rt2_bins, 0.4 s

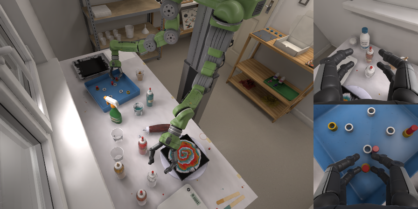R 425 -395 41, 29 44 -85, 83 -55 0, 26, tips 18 -21 146, 18 21 146, -18 19 146, -18 -19 146. L 600 461 276, 73 37 -57, 45 -89 -1, 60, tips 18 38 147, 18 -38 147, -18 -38 147, -18 38 147. Base. Camera 798 661 1030, -39 -50 -77, -82 56 5

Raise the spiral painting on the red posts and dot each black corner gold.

0 141 135 152 146 117 138 202 128 128 128 128 128 128 128 128 128 128 128 128 128 128 128 128 128 128 134 128 128 128 128 128 128 128 128 128 128 128 128 128 128 128
